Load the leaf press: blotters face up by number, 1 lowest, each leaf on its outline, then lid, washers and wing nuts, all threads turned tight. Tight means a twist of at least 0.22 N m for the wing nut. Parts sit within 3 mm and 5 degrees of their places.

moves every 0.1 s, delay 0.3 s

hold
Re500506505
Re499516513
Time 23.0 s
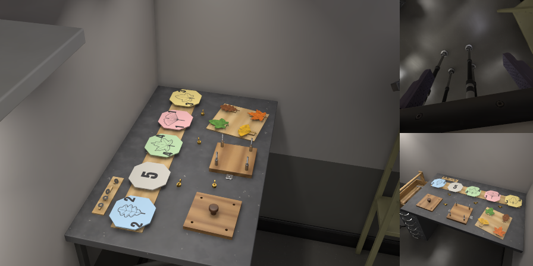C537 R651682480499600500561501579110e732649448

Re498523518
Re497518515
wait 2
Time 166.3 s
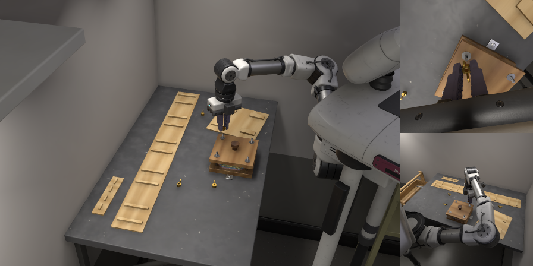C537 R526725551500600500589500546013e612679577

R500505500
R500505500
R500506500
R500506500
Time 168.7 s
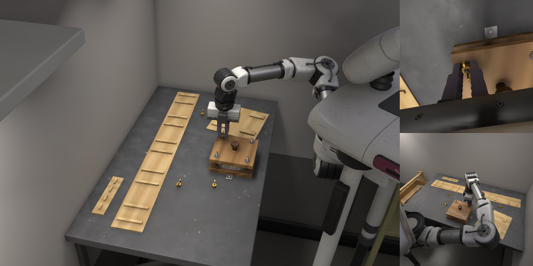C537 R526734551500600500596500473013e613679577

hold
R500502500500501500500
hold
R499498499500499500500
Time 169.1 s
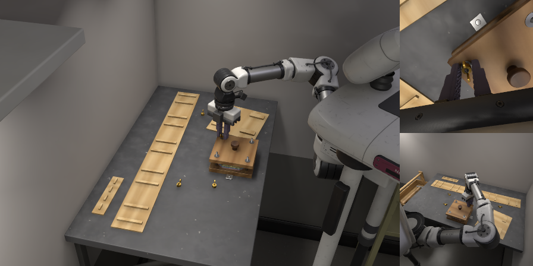C537 R526734551500600500579500438025e612680577

R494494496500496500500
R489490493500492500500
R485492494500490500500
R484497498500490500500
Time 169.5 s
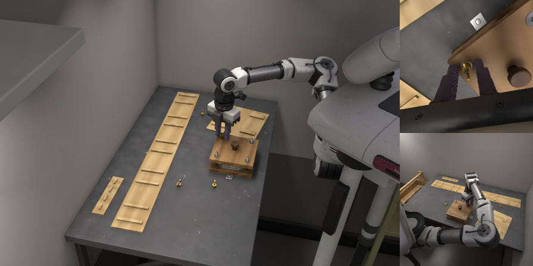C537 R525734551500600500579500439028e612680577

R486500505500491500500
R489500511500491500500
R497500519500490501500
R507501522500490501500
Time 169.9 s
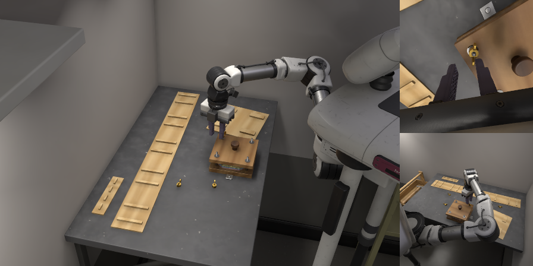C537 R520731549500600500586500449029e606680577

R514501517501490500500
R516500508501490500500e515501500
R514500497500490500500
R512500489500491500500
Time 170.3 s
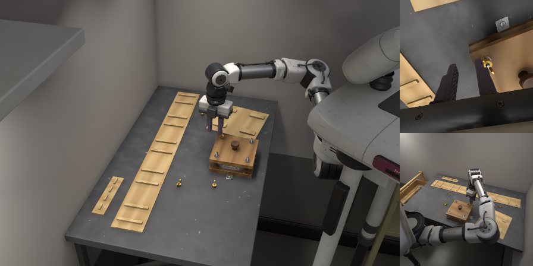C537 R519731557500600500593500463028e606683579

R506501479500490499500
R498500474500490499500
R490500477500490499500
R486500486500490500500
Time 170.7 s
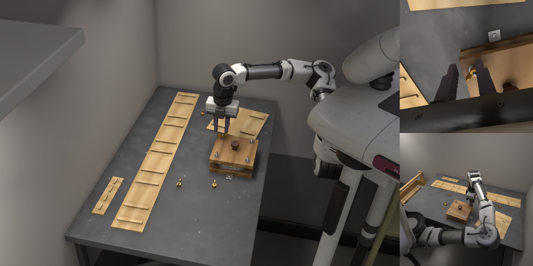C537 R525731555499600500597501477027e611684579

R485501497499491500500
R485500505499491501500
R490500516500490501500e496504501
R497500523500490500500e503503501
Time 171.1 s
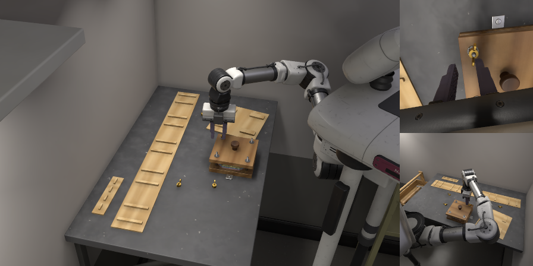C537 R521731547500600501600500492029e605684579

R505500521500491500500
R511501513500491500500
R515501503500490500500
R516500495501490500500
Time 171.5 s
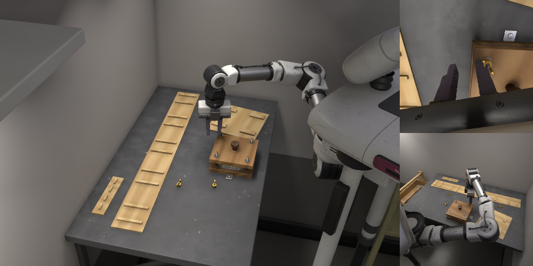C537 R517731552500600500600500505028e603686579

R513500484501490500500
R509500476500490500500
R501500475499490499500
R493500482500491499500
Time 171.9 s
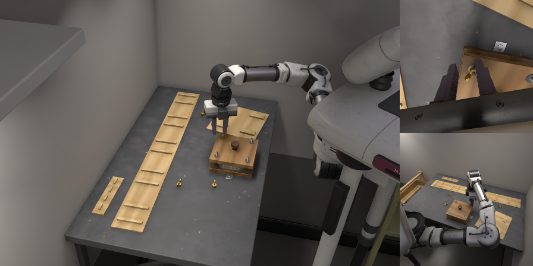C537 R523732554499600500598500520027e608688580

R487501491500491500500
R485501499499490500500e486500499
R484500510499490500500
R487500519500490501500
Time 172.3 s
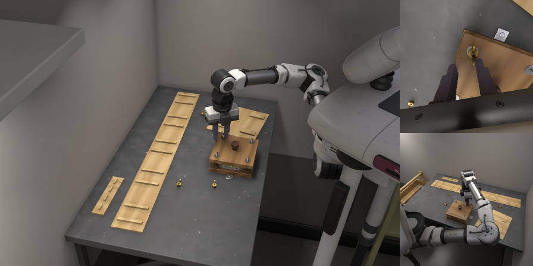C537 R523732545500600501594499534029e606688580

R494500521500491501500
R504501517500491500500
R512500509501490500500e516495500
R517500502501490501500e521485497
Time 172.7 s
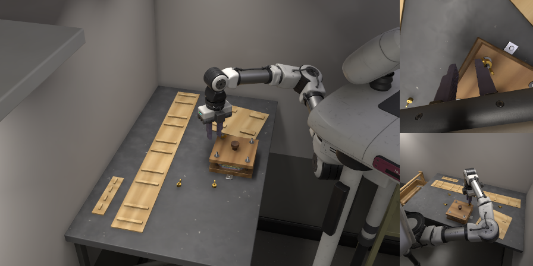C537 R518732549500600500589500546028e601690580

R520500491501490500500e519488497
R519500482500490499500e512496499
R511500479500490499500
R501500481500491500500
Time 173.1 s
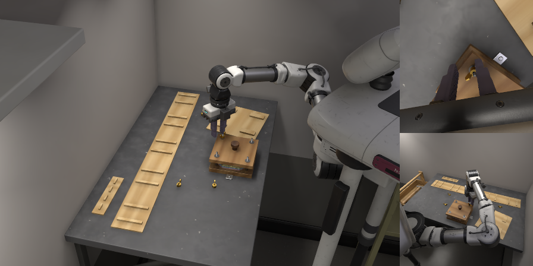C537 R523732553499600500580500560027e607688580

R492501486500491500500
R486501492499490500500
R481500503499490500500
R480500513500490500500
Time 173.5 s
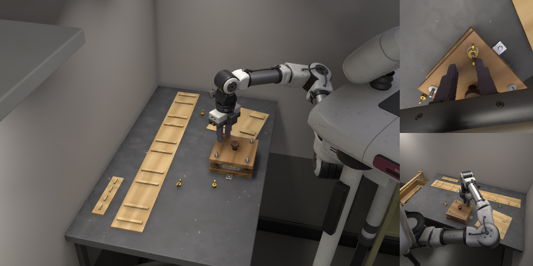C537 R526732545500600501572500570029e609687580

R487500517500490501500
R498500516500490500500
R508500513500491500500e512501501
R514500509501491500500e519492499
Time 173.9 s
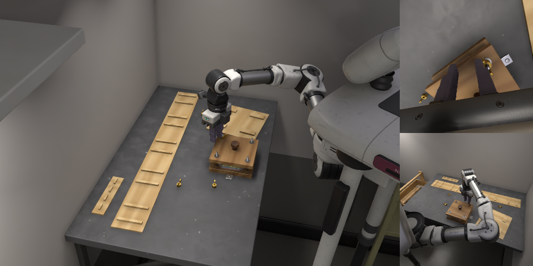C537 R519732547500600500559500581028e602689580

R521500500501490500500e525486497
R524501493500491500500e523491497
R513503497500495499500
R498505505500498500500
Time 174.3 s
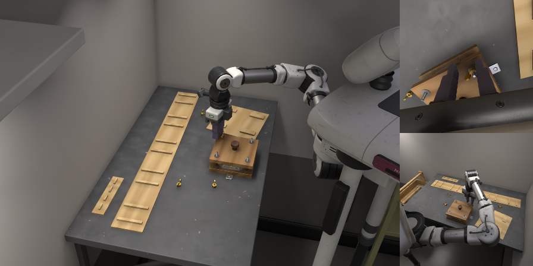C537 R521732551500600500549500587027e606689581

R494505507
hold
hold
hold
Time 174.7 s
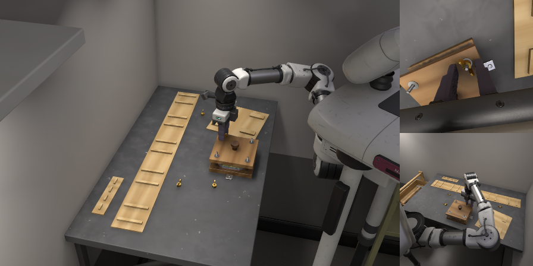C537 R526733551500600500541500591028e611688580

R500500500500500500472
hold
hold
hold
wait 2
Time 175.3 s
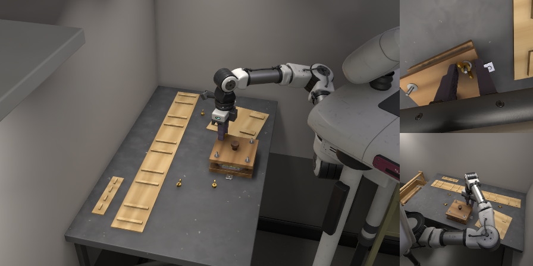C537 R526734551500600500541500591028e611688580

R500500500500503500500
R500500500500517500500
R500500500500533500500
R500500500500545500500e504481494
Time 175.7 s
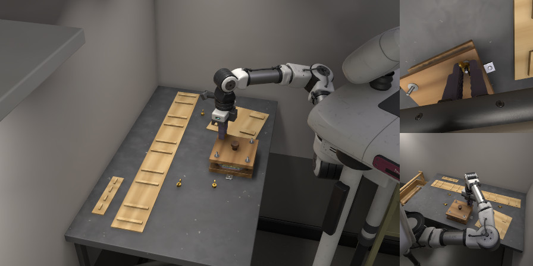C537 R526734551500600500541500591012e611688580

R500500500500551500500
R500500500500552500500
R500500500500549500500e500497499
R500500500500542500500
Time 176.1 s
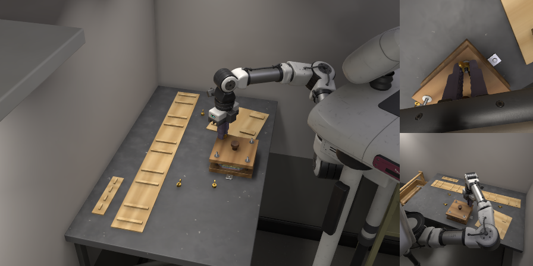C537 R526734551500600500575500566012e612684579

R500500500500536500500
R500500500500528500500e499501500
R500500500500521500500e498509503
R500500500500512500500
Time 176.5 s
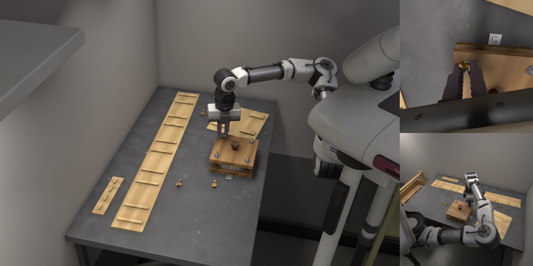C537 R526734551500600500600500502012e612680578

hold
hold
R500500500500501500513
hold
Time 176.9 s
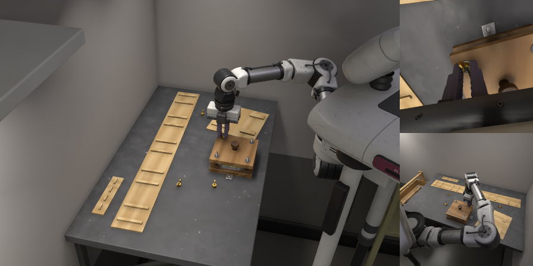C537 R526734551500600500596500472012e612681578

hold
hold
hold
hold
R500499500
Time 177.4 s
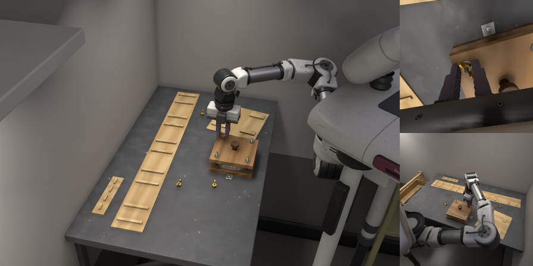C537 R526734551500600500596500471025e612681578

R500492500
R499485498
R498484486500499500500
R495488470500497500500
R492492454500495500500
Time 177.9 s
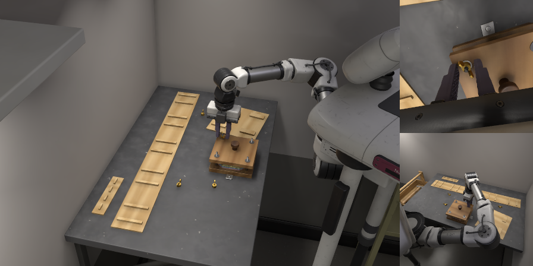C537 R526733551500600500596500470025e612681578

R490496442500494500500
R489501437500494500500e454503497
R490508437500494500500e450508496
R490518444500494500500
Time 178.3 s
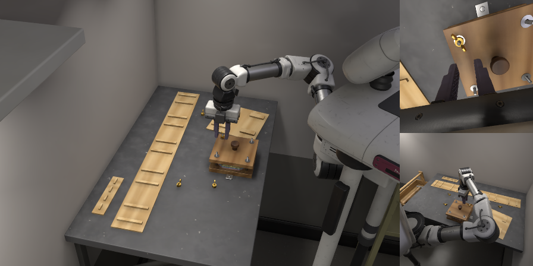C537 R524727540500600500597500474025e606677576

R492526452500495500500
R494524465499497500500
R496517478499498500500
R499509490
